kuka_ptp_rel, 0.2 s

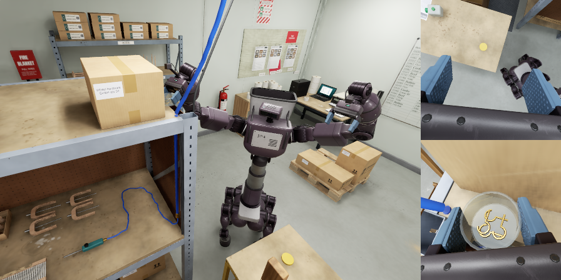R joints 103 73 -36 62 -125 93 20, 618 -521 1745, 81 -29 -51, -34 -94 -1, 66. L joints 113 72 -51 82 -70 105 7, 510 255 1692, 43 -29 -85, -66 -75 -8, 94. Torso joints 374. Camera 1471 -147 2113, -83 -16 -54, -23 97 6

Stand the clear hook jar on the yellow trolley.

R: PTP_REL {A1 2.59, A2 -1.36, A3 -0.72, A4 -3.34, A5 -0.96, A6 0.14, A7 -1.72}
R: GRIP(55.0)
